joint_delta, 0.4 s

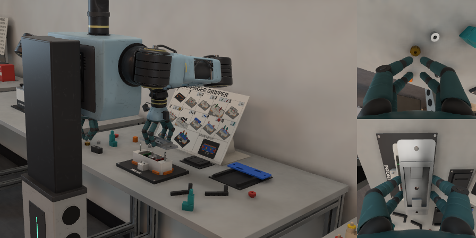R joints 85 1 -104 93 -96 76 -87, 358 82 932, 0 0 -100, 100 0 0, 52, tips 19 -34 130, 19 35 131, -19 35 131, -19 -34 131. L joints 83 97 -117 103 -89 67 -55, 279 478 864, -18 -11 -98, 51 -86 1, 13, tips 18 14 131, 19 -15 131, -19 -14 131, -19 15 132. Torso joints 771. Base. Camera -663 -1141 1422, 66 71 -25, 74 -67 4

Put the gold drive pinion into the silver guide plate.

R498493489540484499545485t500511498i500480496m500481496r500518496 L500498499498500499500500i500500500m500500500r500500500 B500500500
